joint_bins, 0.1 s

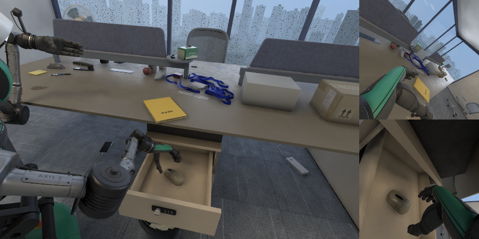R joints 82 20 -90 78 13 -74 58, 664 -89 546, 14 -46 -88, 98 17 7, 78, tips 15 0 124, 21 93 126, 4 94 125, -12 94 122, -28 96 107. L joints 23 32 65 138 95 -89 78, 410 339 1009, 44 -89 -12, -88 -45 13, 96, tips 15 12 123, 21 -106 124, 4 -106 125, -13 -107 122, -28 -104 102. Torso joints 74. Camera 339 -593 1179, 50 68 -53, 82 -56 6

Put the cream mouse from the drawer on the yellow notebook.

127 124 128 122 128 130 126 209 128 128 128 128 128 128 128 128 128 128 128 128 128 128 128 128 128 128 128 128 128 128 255 128 128 128 128 128 128 128 128 128 128 128 128 128 128 128 128
